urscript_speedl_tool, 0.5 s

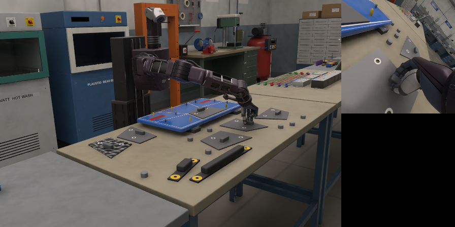R 352 451 1474, 0 100 0, 67 0 74, 18, tips 13 24 104, 20 54 105, 5 55 105, -8 34 56, -18 33 50. Base. Camera 468, -1 26 97, 100 3 0

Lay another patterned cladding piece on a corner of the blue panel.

speedl(in_tool([0.000, 0.002, 0.002, 0.00, 0.00, 0.00]), a=5)
rq_move(255)
set_thumb([0.002, 0.019, -0.005])
set_index([-0.002, -0.008, -0.001])
set_middle([0.000, -0.011, -0.003])
set_ring([0.000, 0.000, -0.006])
set_little([0.002, 0.000, -0.004])
set_base([0.000, 0.000, 0.000])
